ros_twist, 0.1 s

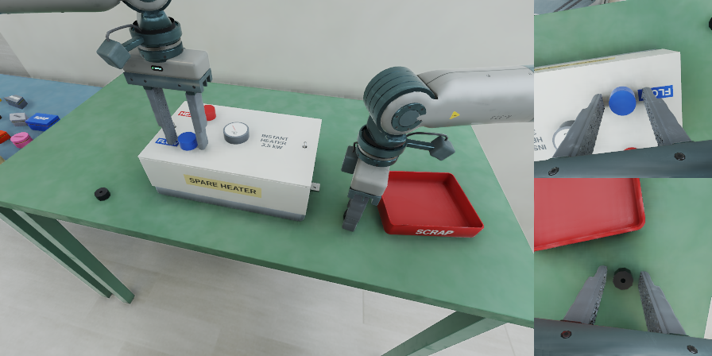R 421 -228 835, 0 -1 -100, -86 51 0, 45. L 561 87 954, 0 0 -100, 36 93 0, 55. Camera 134 -12 1280, 68 -9 -73, -14 -99 0

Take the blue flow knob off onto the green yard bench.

right_twist: {linear: {x: 0.000, y: 0.000, z: 0.000}, angular: {x: 0.00, y: 0.00, z: 0.00}}
right_gripper: {position: 0.045}
left_twist: {linear: {x: -0.001, y: -0.004, z: -0.001}, angular: {x: 0.00, y: 0.00, z: 0.00}}
left_gripper: {position: 0.015}
